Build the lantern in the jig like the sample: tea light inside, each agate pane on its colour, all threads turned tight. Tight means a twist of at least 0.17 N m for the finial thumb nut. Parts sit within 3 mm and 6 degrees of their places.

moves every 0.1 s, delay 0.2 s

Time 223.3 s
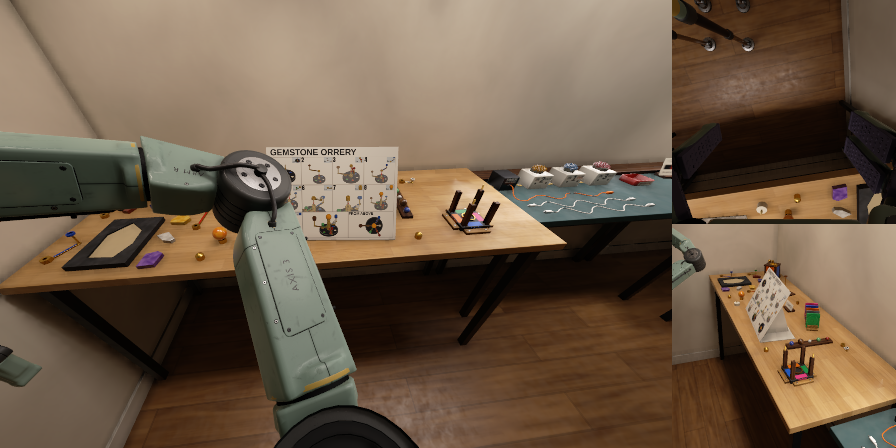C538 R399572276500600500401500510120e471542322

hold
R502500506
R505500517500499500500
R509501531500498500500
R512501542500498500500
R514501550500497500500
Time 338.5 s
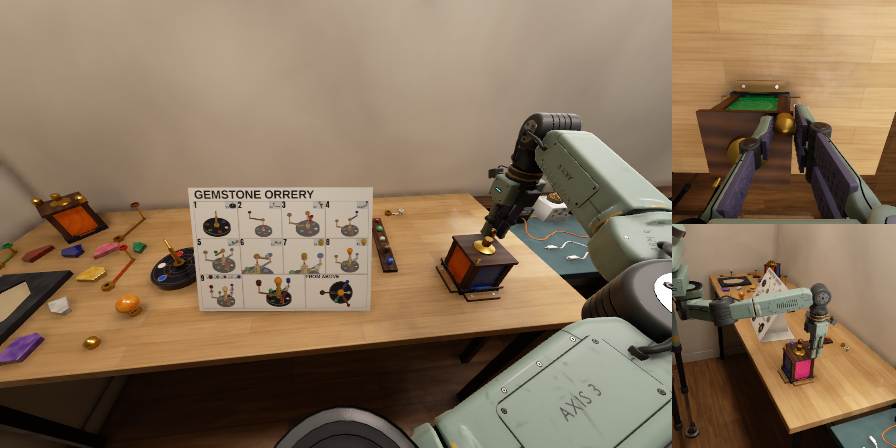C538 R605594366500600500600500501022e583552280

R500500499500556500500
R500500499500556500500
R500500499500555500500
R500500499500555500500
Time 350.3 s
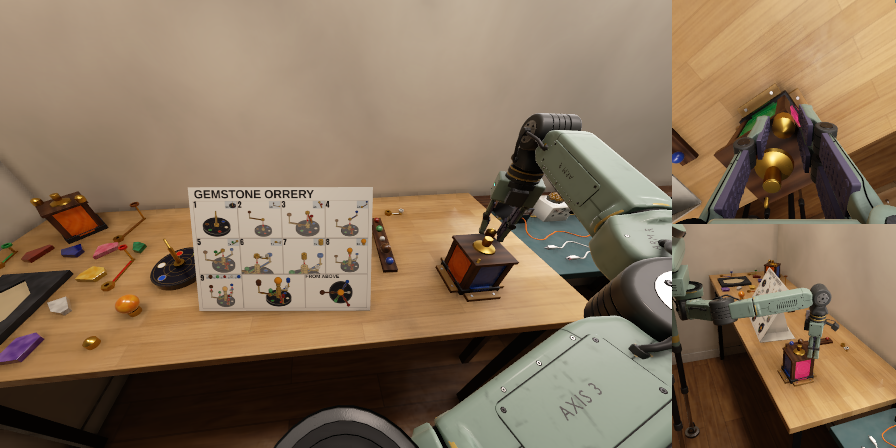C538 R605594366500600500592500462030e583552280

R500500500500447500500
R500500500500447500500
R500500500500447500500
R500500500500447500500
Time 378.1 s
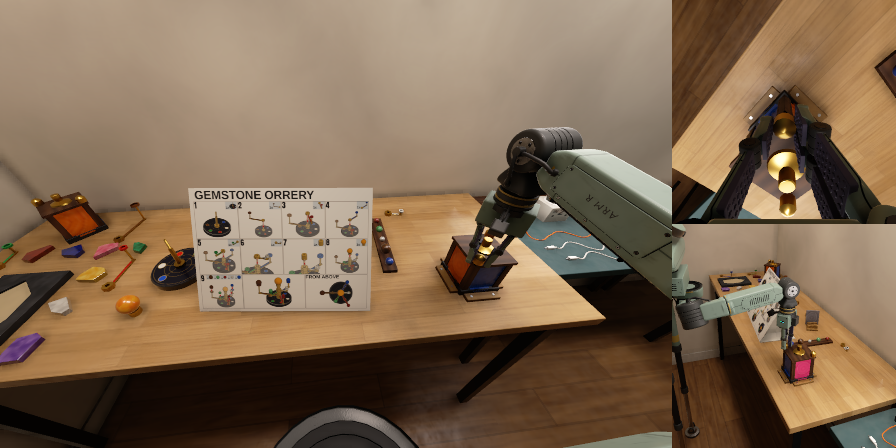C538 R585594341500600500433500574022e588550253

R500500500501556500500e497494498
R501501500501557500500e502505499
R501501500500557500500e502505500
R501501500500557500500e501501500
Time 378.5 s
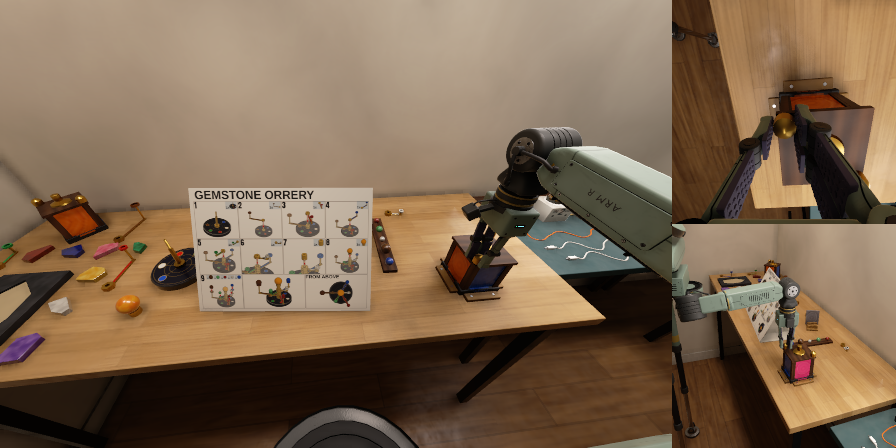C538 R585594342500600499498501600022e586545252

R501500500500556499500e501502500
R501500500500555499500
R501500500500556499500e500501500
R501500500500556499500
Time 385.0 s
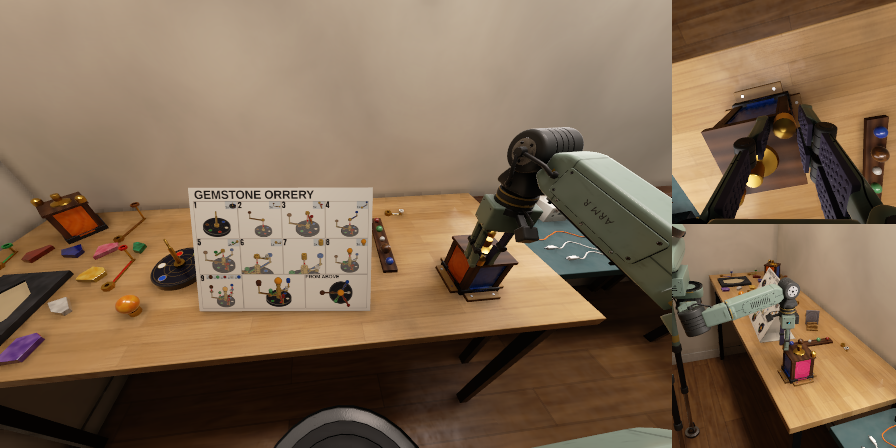C538 R585594341500600500401500514027e590556254

R500500500500500500496
hold
R500500500500501500500
R500500500500509500500
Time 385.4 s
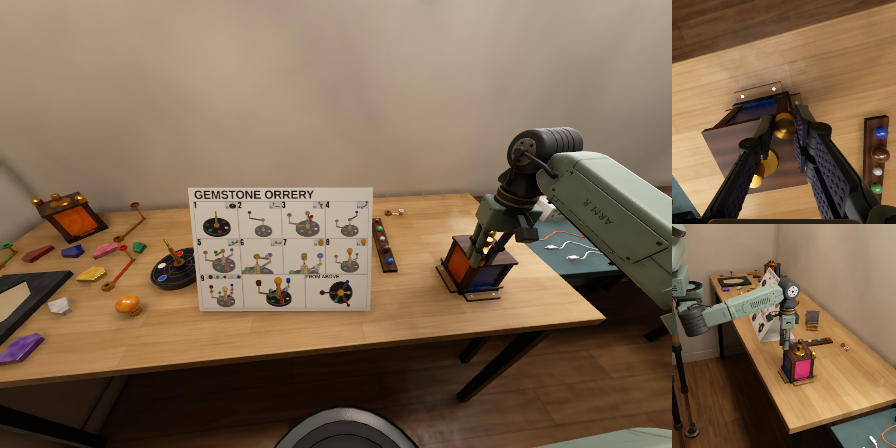C538 R585594341500600500401500514022e590556254

R500500500500520500500
R500500500500535500500e496487497
R500500500500548500500
R500500500500554500500
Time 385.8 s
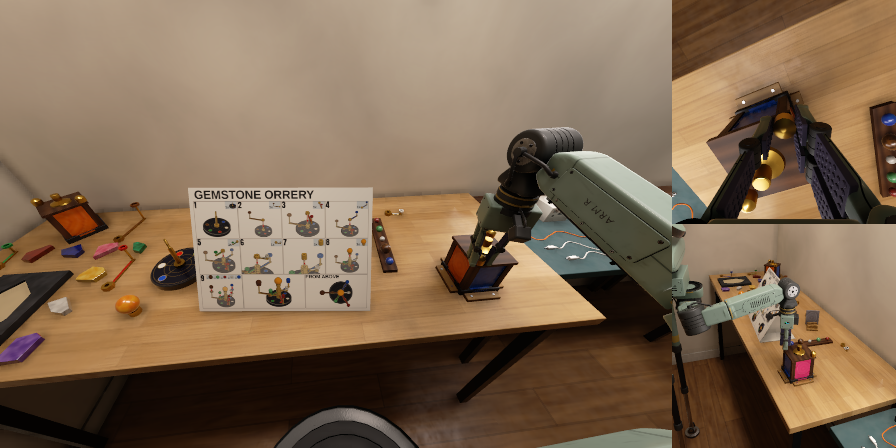C538 R585594341500600500406500534022e590555254

R500500501500556500500
R500500501500556500500
R500500501501557500500e496490498
R500500501501556499500e499497499
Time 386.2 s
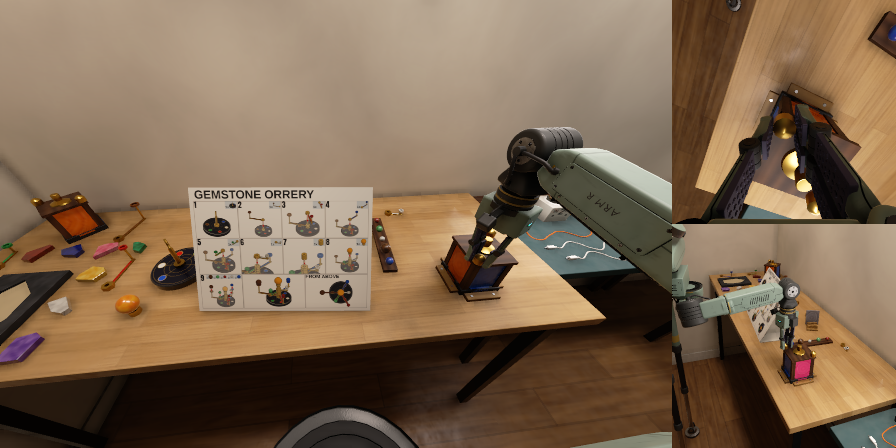C538 R585594341500600499458501591022e588549253

R500500501500557499500
R500500501501556500500e500500499
R500500500501556500500e501501499
R501500500501557500500e500500499
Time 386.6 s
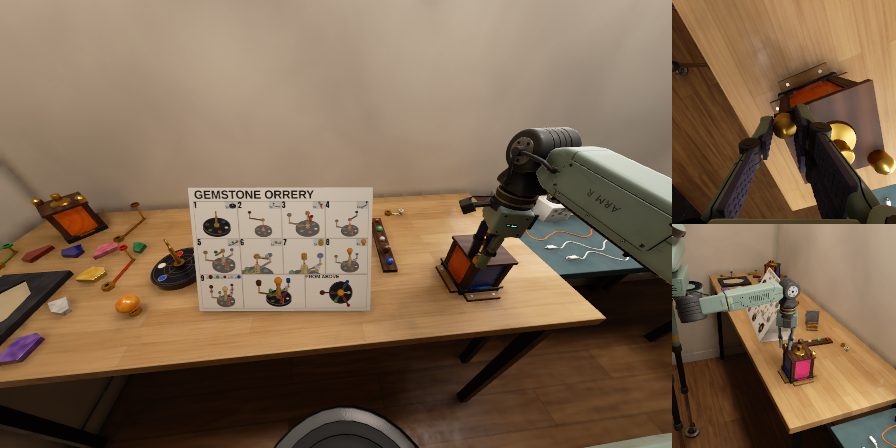C538 R585594341500600499538501593022e586545253

R501500500500557499500e500500500
R501500500500555499500
R501500500500557499500e501502500
R501500500500557499500
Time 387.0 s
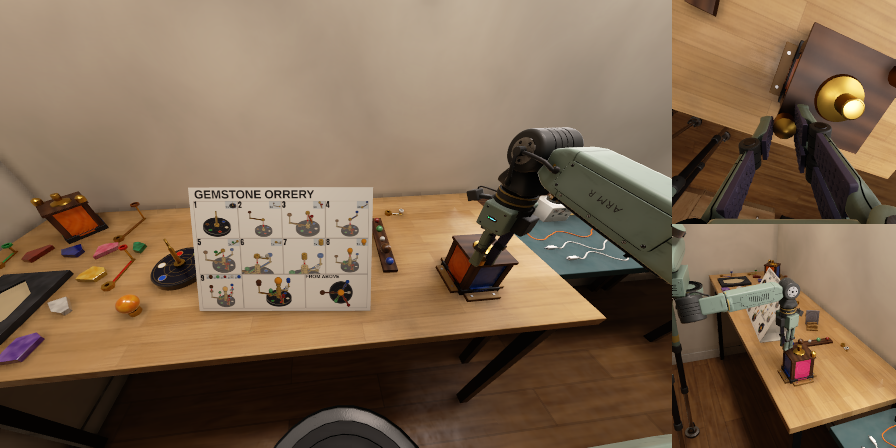C538 R585594341500600499594501535022e586546252

R500500500500557499500e501502500
R500500500500555499500e500500499
R500500500500556499500e502505500
R501500500500556499500e501502500
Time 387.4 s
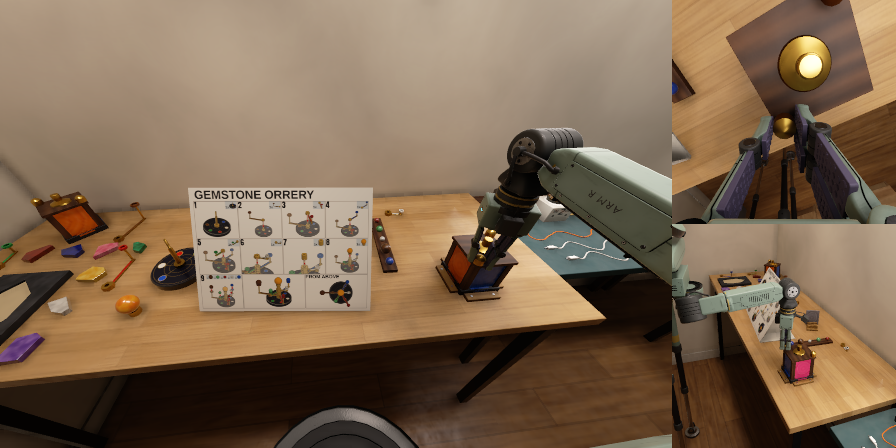C538 R585594342500600500589500454022e587546252

R500500500500557500500
R500500500500557500500e499498500
R500500500500556500500
R500500500500555500500e501502501
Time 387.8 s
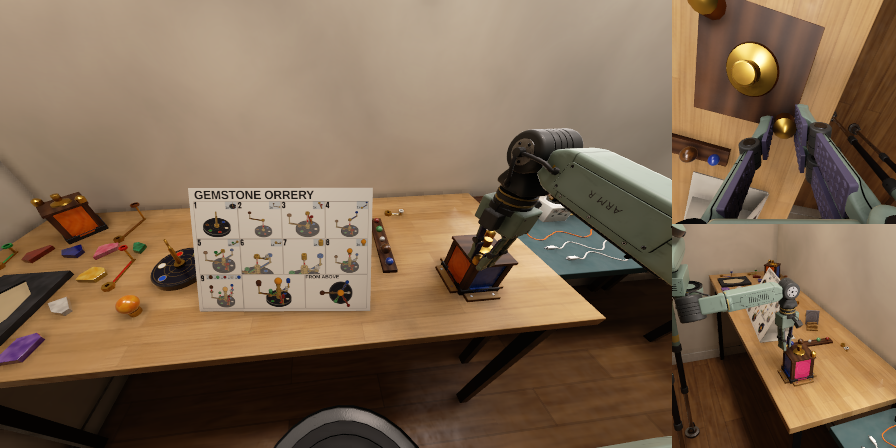C538 R585594342500600500536500407022e586546252

R500500500500555500500e501502501
R500500500500557500500e500500501
R500500500500555500500e500501501
R500500500500547500500
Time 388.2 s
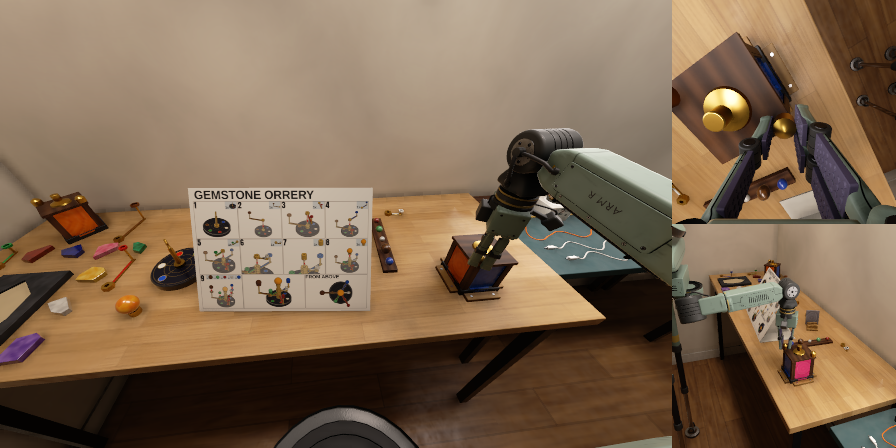C538 R585594342500600500448500415022e587546252

R500500500500535500500
R500500500500520500500
hold
hold
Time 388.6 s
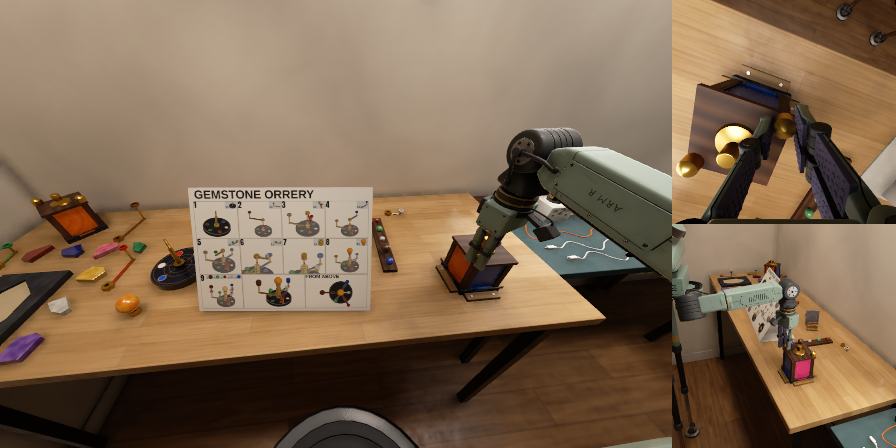C538 R585594342500600500408500461022e586544252

R499500500500500500510
R499500500500500500508
R500500500
hold
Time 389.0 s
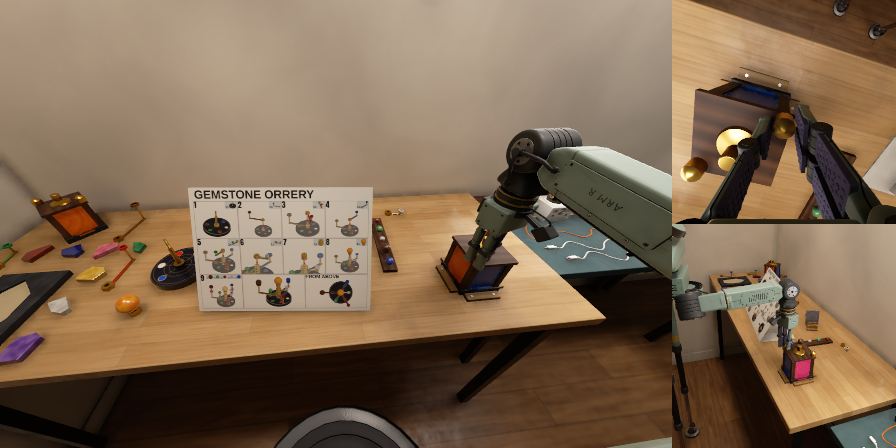C538 R585594341501600500407500463027e585543252

hold
R500500500500491500500
R500500500500480500500
R500500500500465500500e506513503
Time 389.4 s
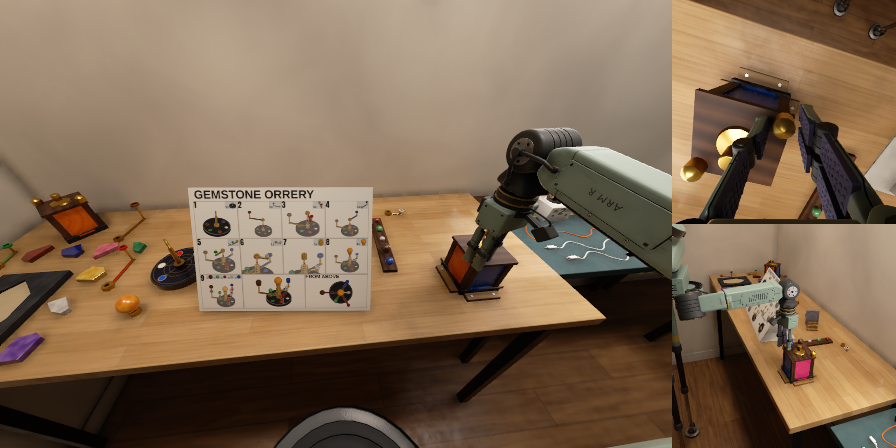C538 R585594341501600500408500462030e585544252

R500500500499452500500
R500500500499446500500
R500501500500444500500
R500500500500444500500
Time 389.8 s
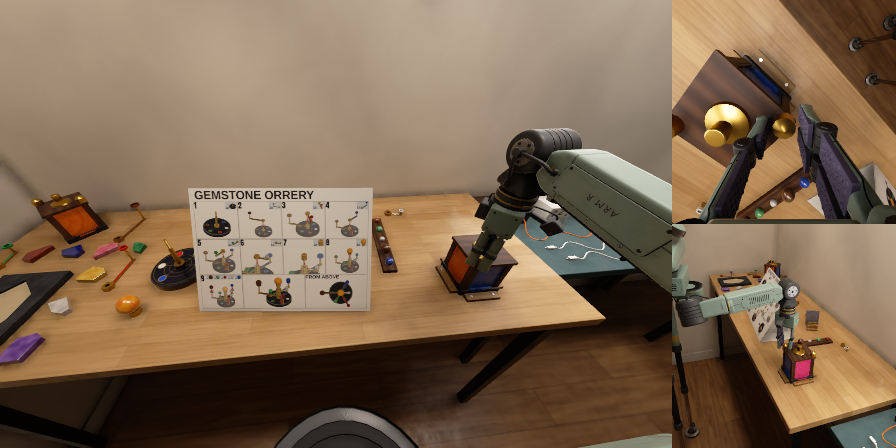C538 R585594341500600500443500418030e587548253

R500500500500443500500
R500500500500445500500e500501501
R500501500499444500500
R500500500499444500500
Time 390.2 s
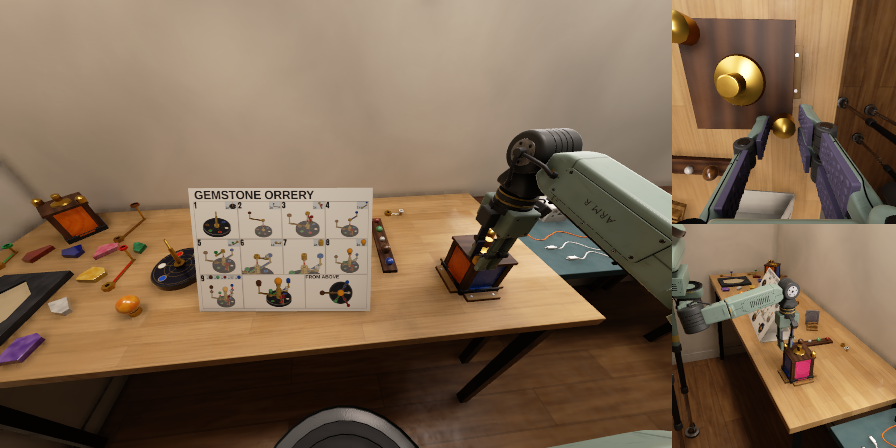C538 R585594341500600500511500401030e589554254

R500500501500444501500e500499500
R500500500500444500500
R500499499500445500500
R500501500500444500500e499498499
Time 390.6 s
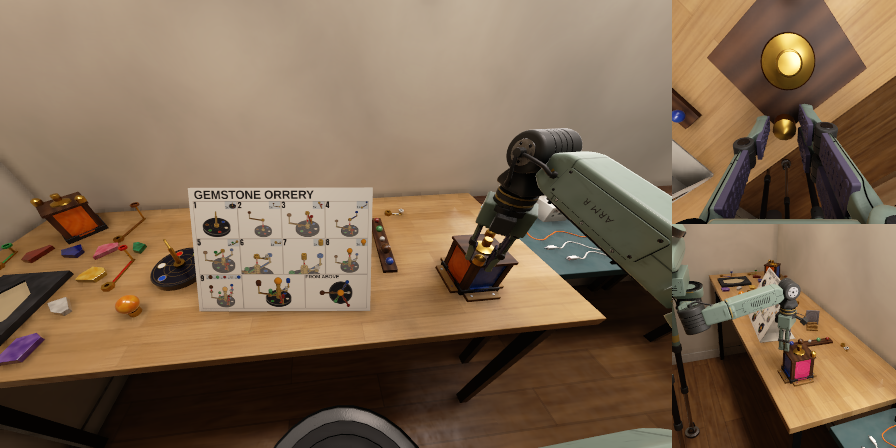C538 R585594342500600500586500449030e589555254

R500500500500444500500
R500499499500445500500e499497500
R500500500500443500500e499496500
R501500500500444500500
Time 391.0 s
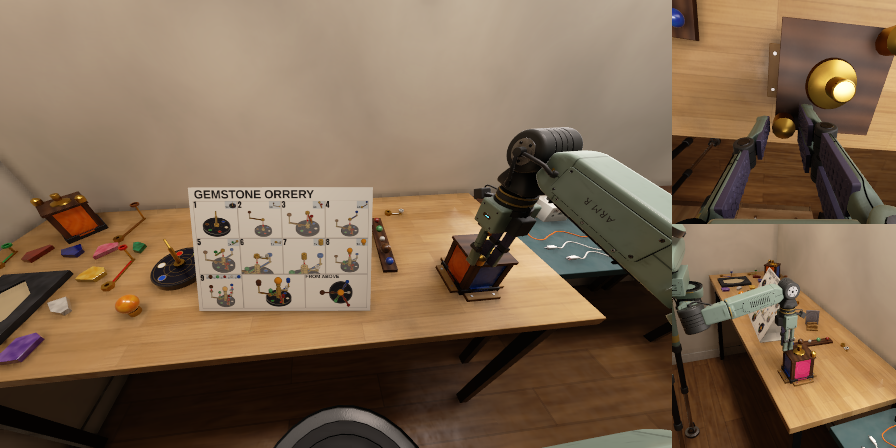C538 R585594341500600500598500518030e589554254

R500500500500443500500e501503501
R500501500500444500500e499497500
R500500500499444500500
R500500500499445500500e499497501
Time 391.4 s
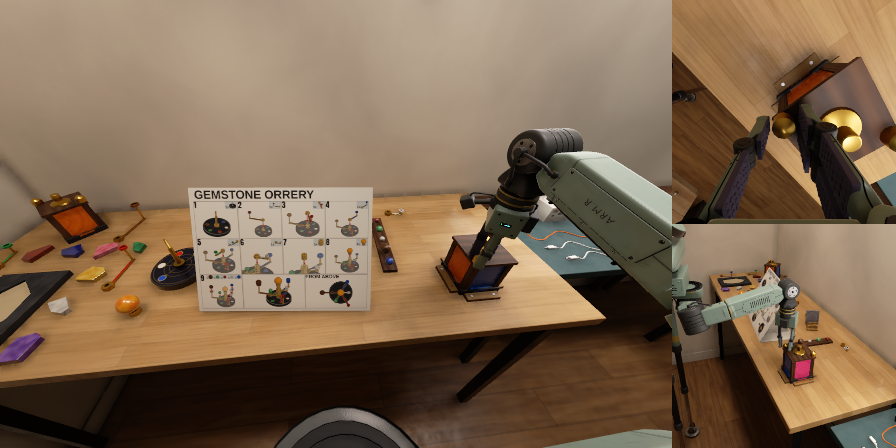C538 R585594342500600500543500590030e590555254

R500500500500445500500e499496499
R500499500500444500500
R499500500500444500500e501503500
R500501500500444500500e500499500
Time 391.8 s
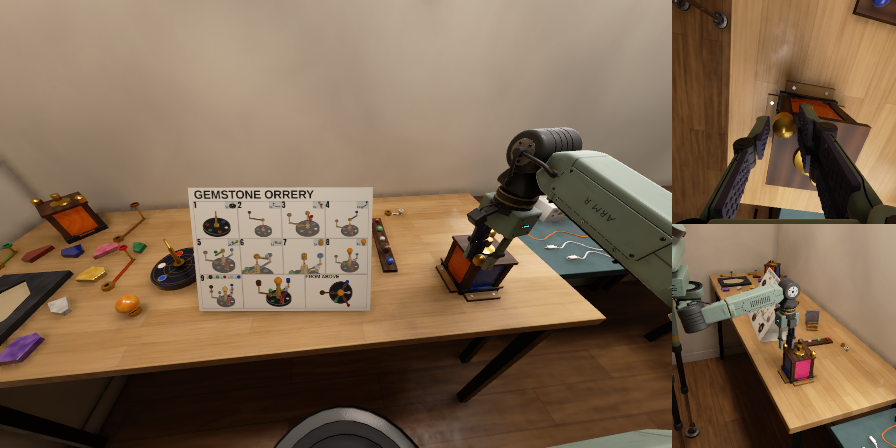C538 R585594341500600500464500593030e589553254

R500500500500444500500
R500500500500453500500
R500500500500466500500
R500500500500480500500
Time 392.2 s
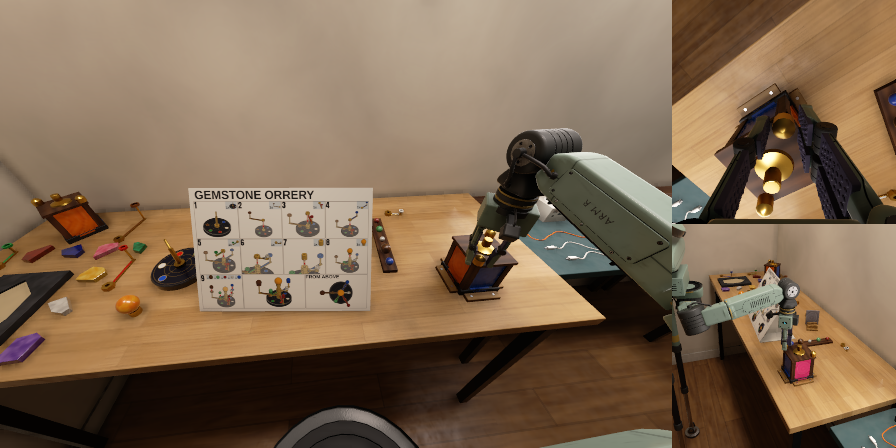C538 R585594342500600500408500538030e590555254

hold
hold
R500500500499500500490
hold
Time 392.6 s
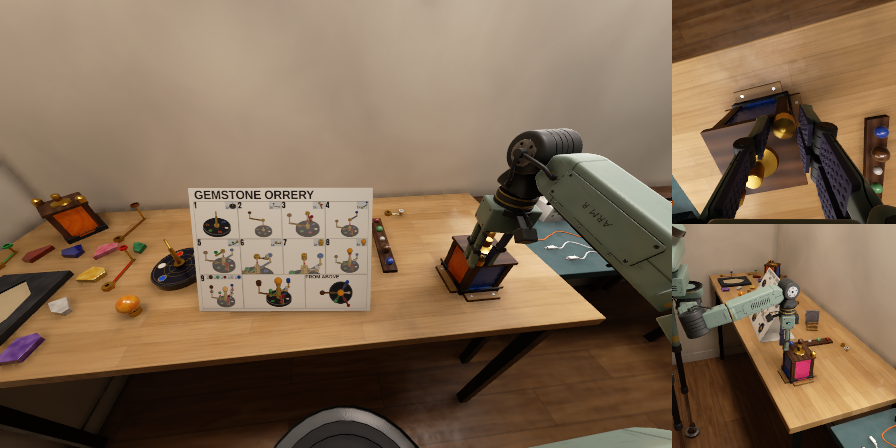C538 R585595341500600500401500514030e590558254

hold
hold
R500500500500501500496
R500500500500510500500
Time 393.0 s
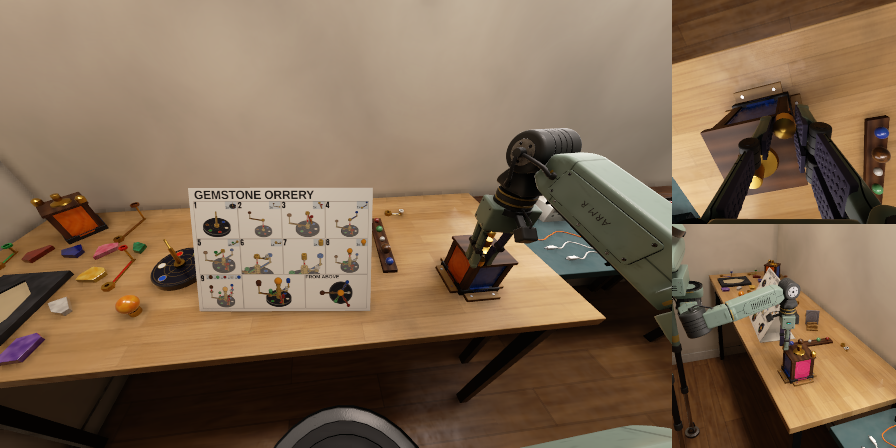C538 R585594341500600499401500514022e590558255

R500500500501521500500
R500500500501535500500
R500500500500548500500e496486496
R500500500500554500500
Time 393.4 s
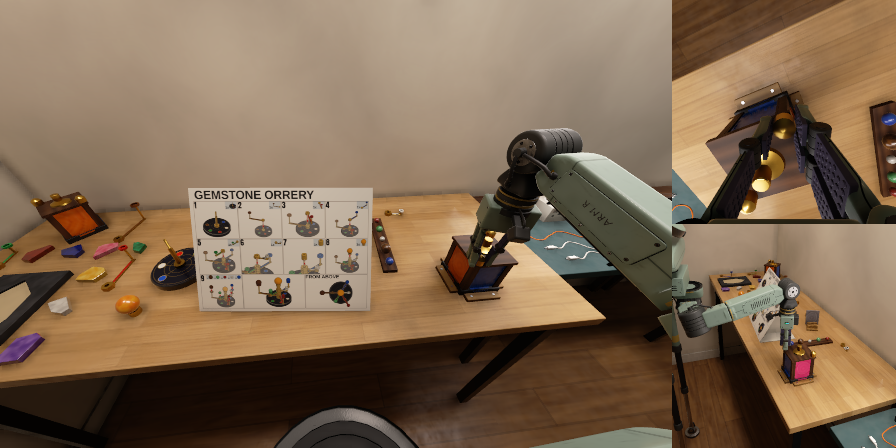C538 R585595341500600500406500535022e590557254

R500500500500556500500
R500500500500556500500
R500500500500556500500
R500500500499556500500
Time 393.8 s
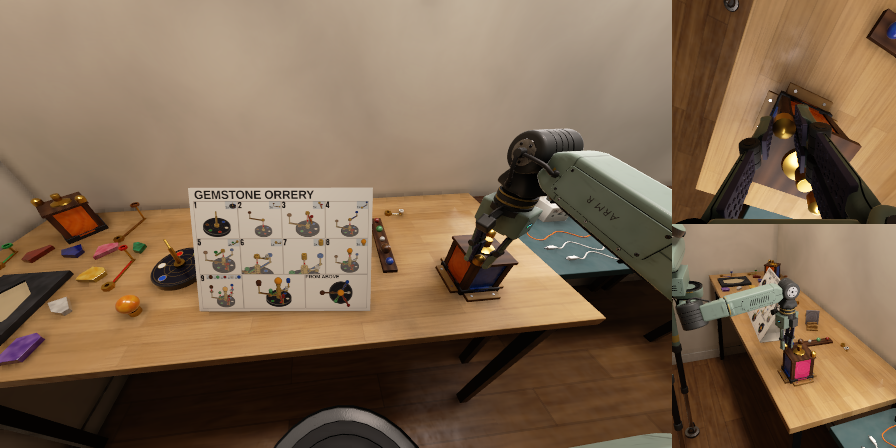C538 R585594341500600500459500591022e588551253

R500500500499555500500e497493501
R500500500500556499500e498496500
R500500500500556500500e501502501
R500500500500556500500e501502501
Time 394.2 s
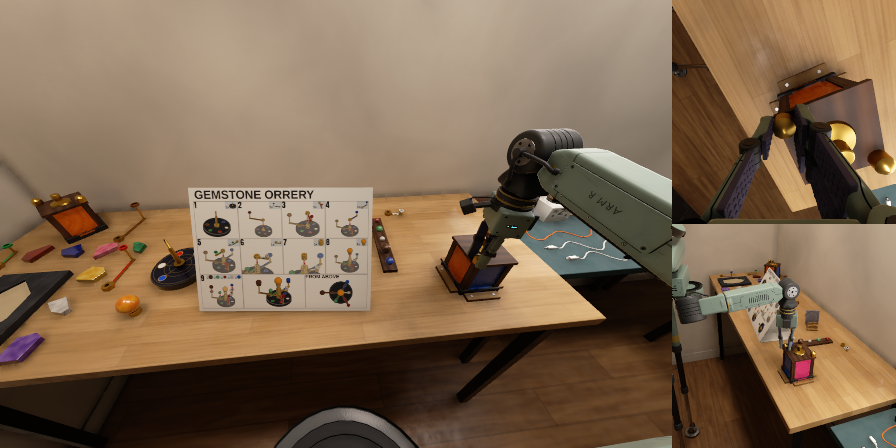C538 R585594341500600500539500592022e587546252

R500500500500555500500e500499501
R500500500500556500500e500501501
R500500500500556500500
R500500500500555500500e501502500
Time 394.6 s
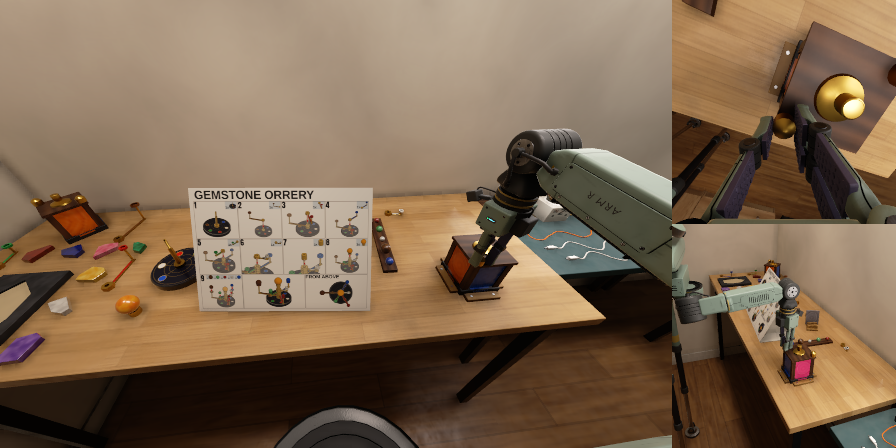C538 R585595341500600500594500534022e587546252

R500500500500556500500
R500500500500556500500e501503500
R500500500500557500500e500501500
R500500500500556500500e500501500
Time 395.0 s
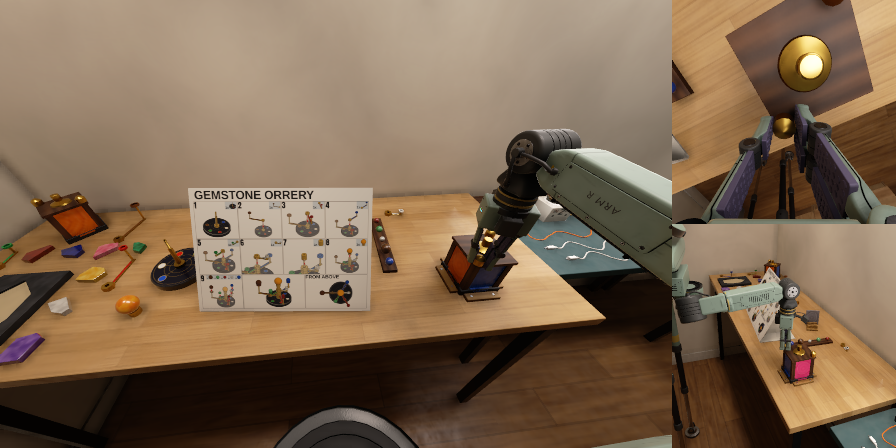C538 R585595341500600500589500455022e586546252

R500500500501557500500e501502500
R500500500500556500500
R500500500500557500500e501502500
R500500500501555499500
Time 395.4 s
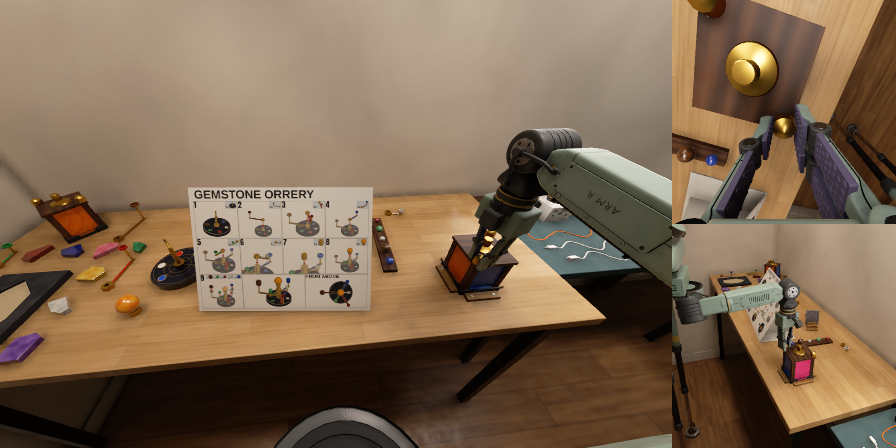C538 R585594341500600500526500404022e587546252

R500500500501556499500e499498499
R500500500500557500500e500500500
R500500500500555500500e499498499
R500500500501541500500e499497499
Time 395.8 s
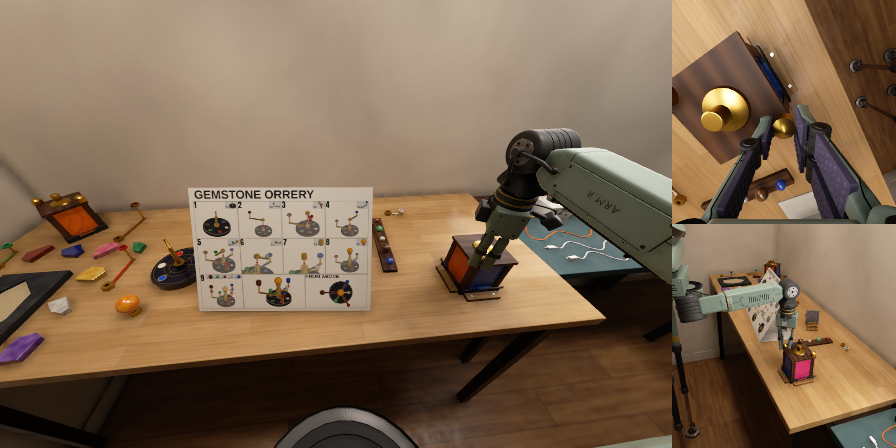C538 R585595342501600500457500410022e586545252

R500500500501523500500e501502499
R500500500500512500500e503507500
R500500500500509499500
R500500500500509499500e501503501
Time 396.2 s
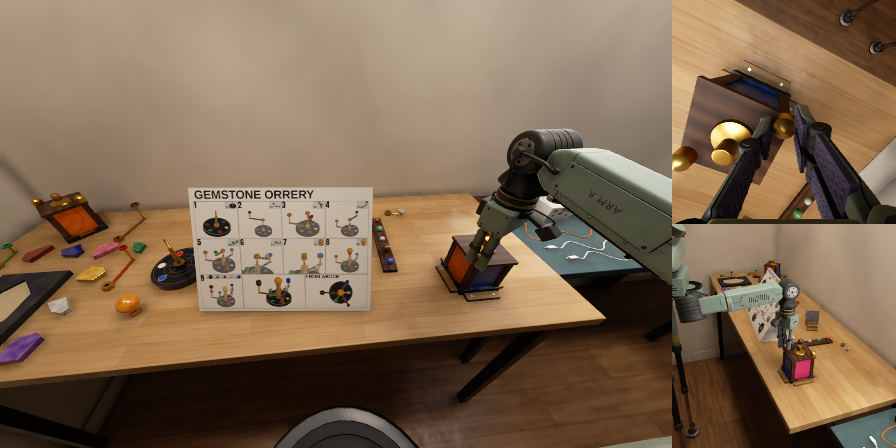C538 R585595341500600500413500451022e586545252

R500500500500509500500
R500500500500506500500
hold
hold
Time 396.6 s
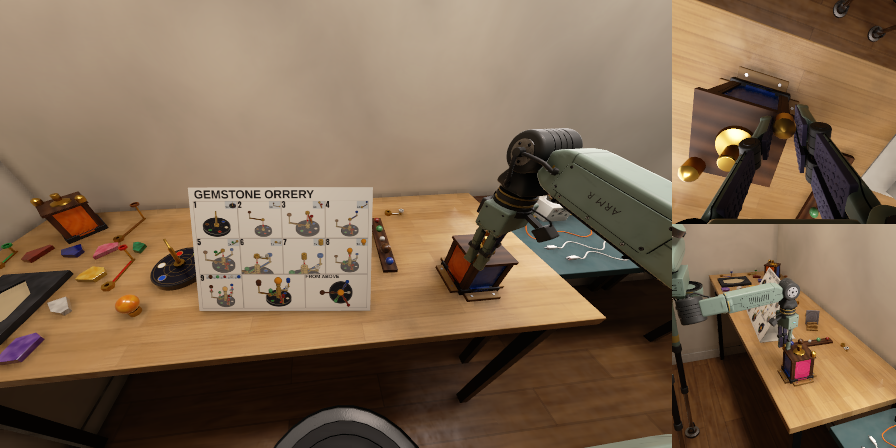C538 R585594341500600500407500463022e587547252

R500500500500500500510
R500500500500500500508
hold
hold
R500500500500496500500
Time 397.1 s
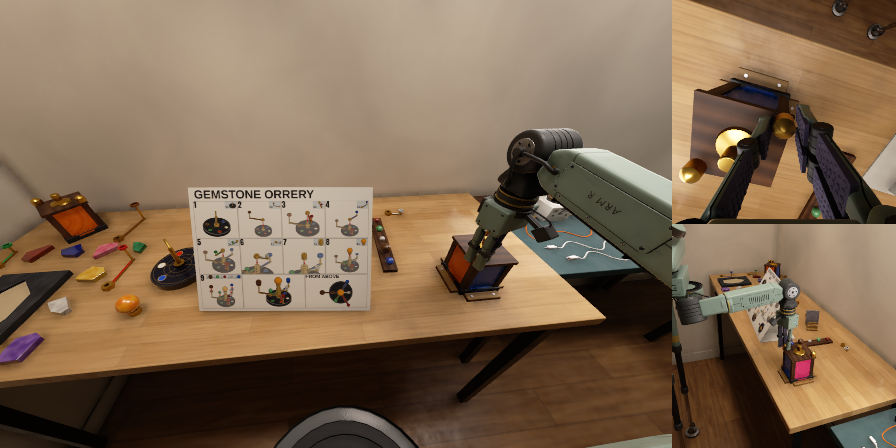C538 R585594341500600500407500463028e587547252

R500500500500486500500
R500500500500472500500
R500500500500458500500
R500500500500449500500
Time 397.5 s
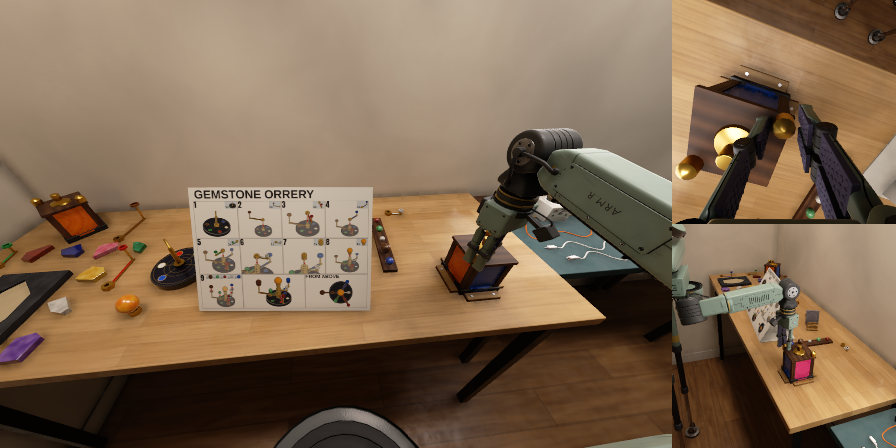C538 R585594341500600500411500455030e587547252

R500500500500445500500
R500500500500444500500
R500500500500444500500e502506502
R500500500500445500500e500500500
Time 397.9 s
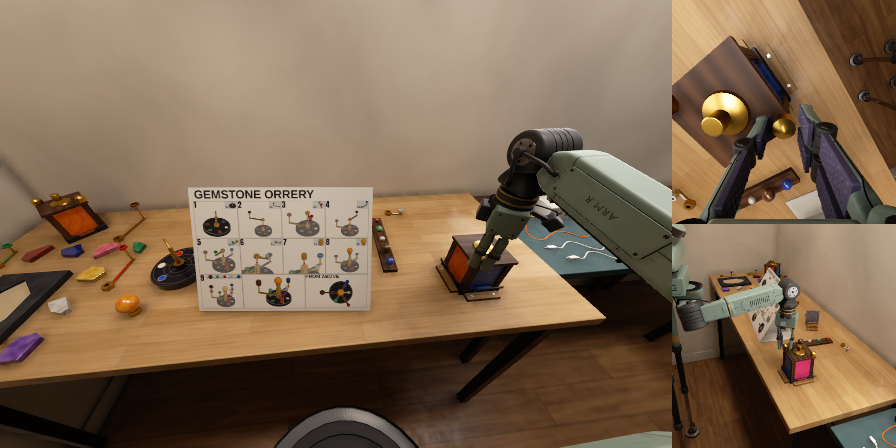C538 R585594341500600500460500408030e589552253

R500500500500445500500
R500500500500444500500e500499500
R500500500500444500500e499496500
R500500500500444500500
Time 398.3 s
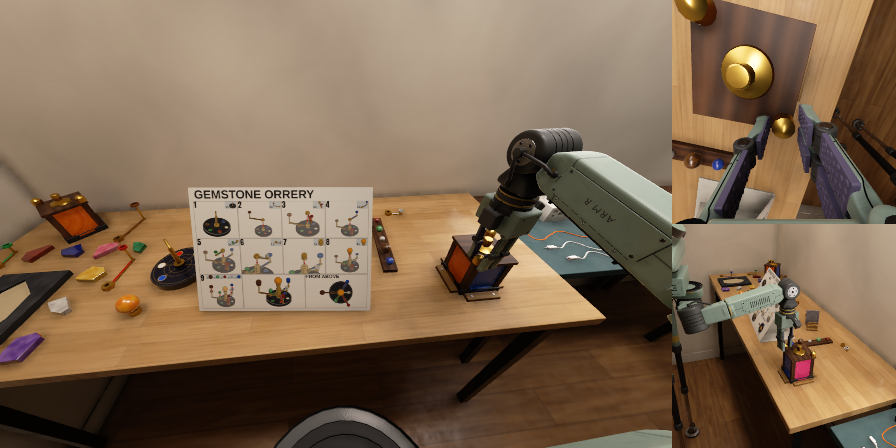C538 R585594341500600500539500408030e590554254

R500501500500445500500e500500500
R500500500500444500500
R500499499500445500500e501504501
R500500500500445500500e499497500
